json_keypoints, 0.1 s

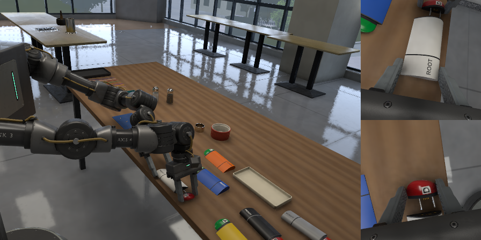R 734 -46 15, 22 -26 -94, -75 -66 1, 49. L 637 71 16, 47 -53 -70, -75 -66 0, 59. Camera 713 -775 647, -3 89 -45, 100 7 7
{"right": {"points": [707.1, -15.2, 128.1, 759.6, -23.2, 15.2, 708.1, -69.1, 15.5]}, "left": {"points": [580.4, 135.1, 99.8, 607.5, 45.0, 15.5, 666.6, 97.4, 15.6]}}

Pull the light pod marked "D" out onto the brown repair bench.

{"right": {"points": [714.8, -25.5, 129.8, 762.8, -37.7, 16.9, 720.3, -75.6, 17.3]}, "left": {"points": [580.2, 134.6, 97.5, 611.4, 49.1, 12.3, 661.6, 93.5, 12.5]}}
